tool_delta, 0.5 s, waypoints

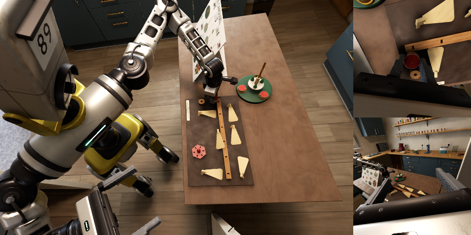R -127 381 13, 84 7 54, 55 -15 -82, 110. L 85 733 463, 6 100 -2, -42 1 -91, 37. Base. Camera 793, -12 89 44, 99 14 0

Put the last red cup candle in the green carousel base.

R500499501 L555425440508508423496 B500500500
